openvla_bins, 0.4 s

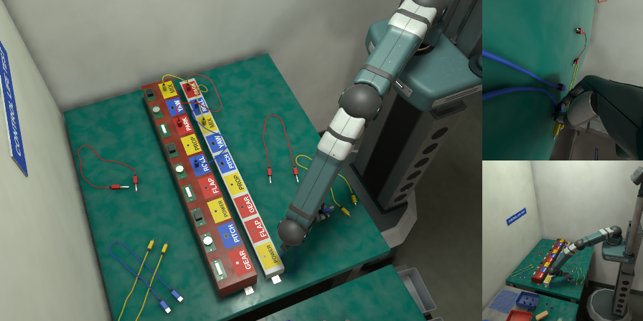R 252 153 1355, 74 27 62, -19 -80 57, 2, tips 16 35 124, 16 60 126, 6 44 69. Base. Camera 1226, 0 -55 -83

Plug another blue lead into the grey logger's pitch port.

128 126 125 128 128 128 0 128 130 127 128 127 127 128 128 126 128 128 128
